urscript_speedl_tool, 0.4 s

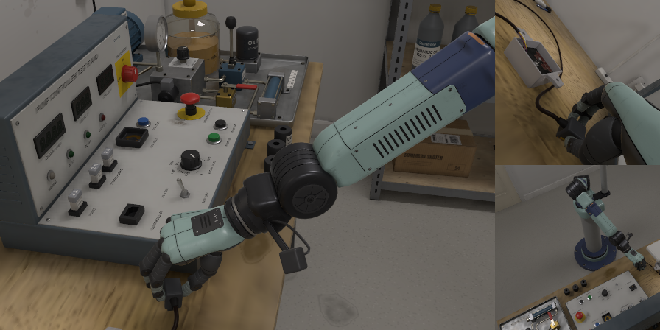R -103 545 508, -34 94 5, -91 -32 -24, 18, tips 15 30 124, 24 64 125, 6 64 124, -10 41 58, -21 40 53. Camera 594, 0 56 83, 100 0 0

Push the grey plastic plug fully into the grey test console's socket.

speedl(in_tool([-0.045, -0.009, -0.021, 0.00, 0.00, 0.00]), a=5)
rq_move(246)
set_thumb([-0.003, -0.010, 0.005])
set_index([0.000, 0.006, 0.001])
set_middle([0.002, 0.005, 0.003])
set_ring([-0.002, 0.003, -0.004])
set_little([-0.001, 0.002, -0.003])
